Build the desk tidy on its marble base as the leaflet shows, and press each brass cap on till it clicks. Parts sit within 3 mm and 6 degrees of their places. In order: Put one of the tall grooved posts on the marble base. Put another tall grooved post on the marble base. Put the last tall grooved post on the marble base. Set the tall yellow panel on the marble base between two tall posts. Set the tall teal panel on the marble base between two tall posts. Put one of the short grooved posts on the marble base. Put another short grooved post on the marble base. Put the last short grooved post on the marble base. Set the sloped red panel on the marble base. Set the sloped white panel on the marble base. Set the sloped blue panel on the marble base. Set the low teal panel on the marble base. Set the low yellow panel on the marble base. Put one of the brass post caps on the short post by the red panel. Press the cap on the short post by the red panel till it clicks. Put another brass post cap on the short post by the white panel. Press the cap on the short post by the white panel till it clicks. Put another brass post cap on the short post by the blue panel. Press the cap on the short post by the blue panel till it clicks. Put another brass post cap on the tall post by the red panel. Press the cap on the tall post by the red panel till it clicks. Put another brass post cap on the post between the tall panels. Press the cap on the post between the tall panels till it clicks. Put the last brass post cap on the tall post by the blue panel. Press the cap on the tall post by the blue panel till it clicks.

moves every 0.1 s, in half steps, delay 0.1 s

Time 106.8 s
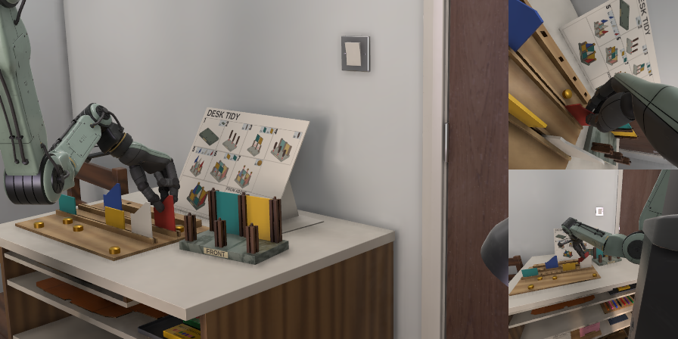C513 R441637736532590470570499572000t519547648i530565650m508564650r487549574e390599645

R500450500e501458502
R500450500r500501497e501458502
R500456500e500460500
R500462500r500501497e500460500
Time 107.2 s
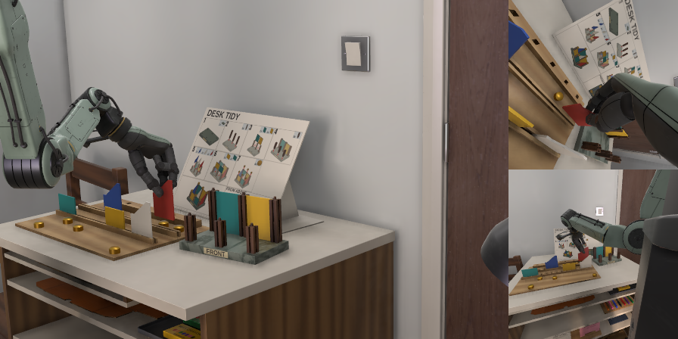C513 R441627736532590470570498572000t520547648i530565650m508564650r487550571e390590645

R500462500e500460500
R500466500e499460498
R500478500e499466498
hold
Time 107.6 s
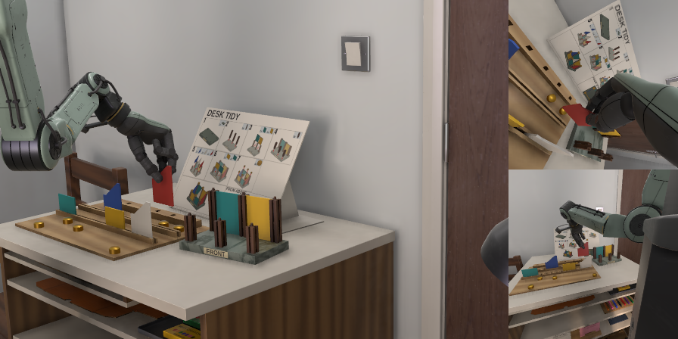C513 R441619736532590470570499572000t520547648i530565650m508564650r487551568e390581645

hold
hold
hold
hold
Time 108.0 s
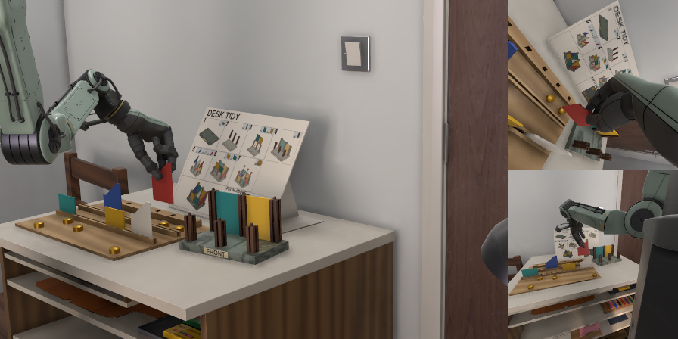C513 R441618736532590470570499571000t520547648i530565650m508564650r487551568e390579645

R503496497500496500500
R509492493500492500500
R517486485500486500500
R523478479500480500500
